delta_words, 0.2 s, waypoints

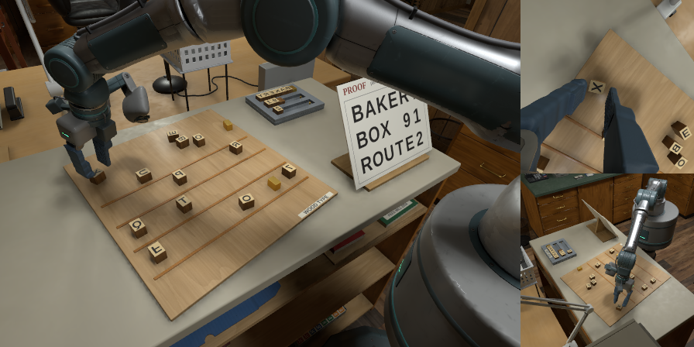R -343 455 554, -20 97 15, 46 -5 89, 34. Base. Camera 514, 2 66 75, 100 -3 0

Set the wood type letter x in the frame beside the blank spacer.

R left 1 down 12 B500500500
